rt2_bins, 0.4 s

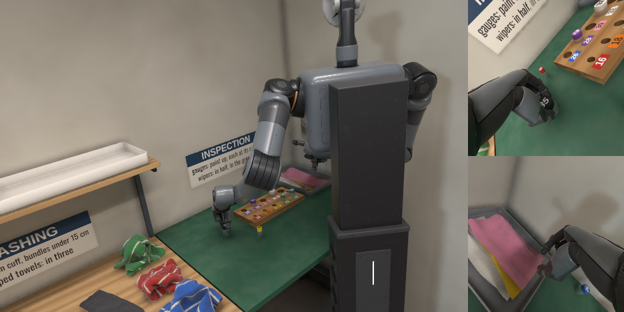R 512 6 113, 10 6 -99, 82 -56 5, 11, tips 17 27 124, 25 66 125, 6 43 74, -13 40 67. L 181 457 39, 0 -1 -100, -95 -31 0, 27, tips 16 -24 123, 25 -68 125, 6 -68 124, -13 -40 59. Base. Camera -1007 341 770, 94 4 -34, -1 -99 -13

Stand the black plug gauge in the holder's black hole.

0 128 128 128 128 128 128 224 128 128 128 128 128 128 128 128 128 128 128 128 130 126 155 128 128 128 222 129 123 126 128 130 127 128 130 127 128 128 127 128 128 128
